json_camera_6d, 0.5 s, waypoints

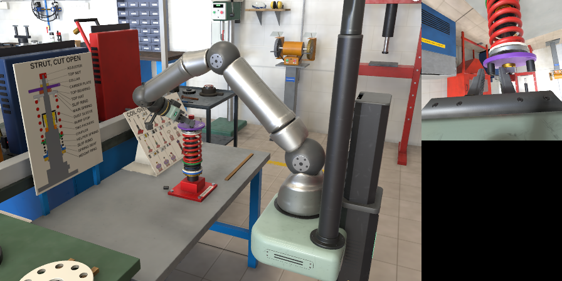R -85 -72 1492, 69 38 61, -54 -28 79, 27. Base. Camera 1483, -1 -94 -34
{"arm": {"position": [-0.085, -0.072, 1.492], "rotation": [-0.475, 0.880, -0.014, -0.543, -0.281, 0.791], "gripper": 0.027}, "base": [0.000, 0.000, 0.000]}

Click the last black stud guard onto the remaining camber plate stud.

{"arm": {"position": [-0.142, -0.054, 1.468], "rotation": [-0.500, 0.866, -0.035, -0.543, -0.282, 0.791], "gripper": 0.027}, "base": [0.000, 0.000, 0.000]}
